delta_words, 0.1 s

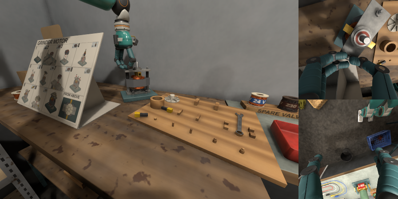R 393 4 -203, 0 100 0, -72 0 70, 126, tips 0 -75 146, 12 74 147, -12 74 147. L -107 59 497, 0 100 1, 76 0 -65, 1, tips 0 11 130, 12 -10 131, -12 -4 131. Base. Head 44 23. Camera 199, 0 38 92, 100 0 0

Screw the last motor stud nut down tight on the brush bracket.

R right 0 L left 2 down 1 away 2 cw 30 close 1t500497497i500503497m500501498 B500500500
